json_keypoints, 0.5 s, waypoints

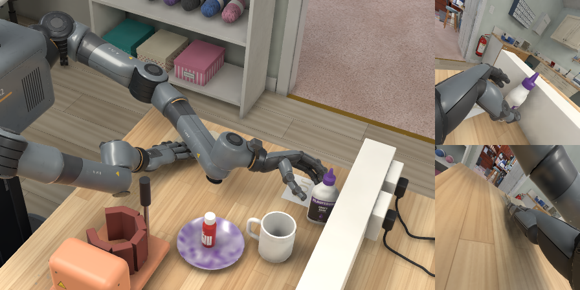R 488 117 825, 13 25 -96, 42 86 28, 28, tips 57 103 74, 33 143 97, 6 153 102, -22 146 95. L 887 133 957, 87 -26 -41, -29 -96 0, 72, tips 17 -3 124, 28 -91 125, 6 -91 124, -17 -91 121. Camera 1081 -908 1982, -30 69 -66, 90 44 5
{"right": {"points": [472.8, 86.6, 940.5, 478.0, 95.7, 818.6, 498.2, 137.4, 832.1], "thumb": [57.3, 103.0, 73.7], "index": [33.3, 142.7, 96.6], "middle": [5.6, 152.9, 101.5], "ring": [-22.1, 146.1, 95.2]}, "left": {"points": [782.2, 164.6, 1006.5, 874.0, 89.3, 957.5, 900.2, 177.1, 957.3], "thumb": [16.9, -2.9, 123.6], "index": [27.6, -90.6, 124.6], "middle": [5.6, -91.3, 124.3], "ring": [-16.6, -91.5, 121.1]}}

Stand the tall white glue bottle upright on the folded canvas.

{"right": {"points": [473.7, 87.4, 937.9, 478.1, 95.9, 816.2, 497.2, 135.2, 828.0], "index": [33.3, 141.8, 97.5], "middle": [5.6, 147.6, 107.5], "ring": [-22.0, 146.3, 95.3]}, "left": {"points": [804.0, 154.1, 989.8, 895.0, 78.6, 939.6, 921.6, 166.6, 939.5], "thumb": [16.8, -2.7, 123.6], "index": [27.7, -90.0, 124.6], "middle": [5.6, -91.7, 124.3], "ring": [-16.7, -91.4, 121.2]}}
